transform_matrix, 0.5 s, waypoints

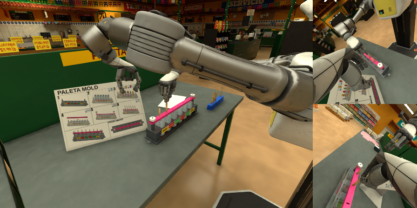R 573 164 994, 2 13 -99, 11 99 13, 0, tips 17 43 133, 18 57 135, 7 48 68, -11 46 60. L 641 345 1086, 0 0 -100, 29 96 0, 41, tips 14 -22 134, 25 -79 136, 7 -80 135, -11 -43 71. Base. Camera 122 742 1328, 60 -67 -44, -75 -67 -1
right matrix: -0.994 0.106 0.023 0.573 0.108 0.985 0.132 0.164 -0.008 0.134 -0.991 0.994; gripper: 0.000; thumb: 0.017 0.043 0.133; index: 0.018 0.057 0.135; middle: 0.007 0.048 0.068; ring: -0.011 0.046 0.060
left matrix: -0.956 0.292 -0.002 0.641 0.292 0.956 0.004 0.345 0.003 0.004 -1.000 1.086; gripper: 0.041; thumb: 0.014 -0.022 0.134; index: 0.025 -0.079 0.136; middle: 0.007 -0.080 0.135; ring: -0.011 -0.043 0.071
base: 0.000 0.000 0.000

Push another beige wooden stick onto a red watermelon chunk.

right matrix: -0.995 0.097 0.035 0.572 0.101 0.984 0.147 0.163 -0.020 0.150 -0.988 0.955; thumb: 0.019 0.052 0.130; index: 0.020 0.047 0.131; ring: -0.011 0.046 0.061
left matrix: -0.956 0.292 -0.002 0.641 0.292 0.956 0.005 0.345 0.003 0.004 -1.000 1.086; thumb: 0.014 -0.023 0.134; index: 0.025 -0.080 0.135
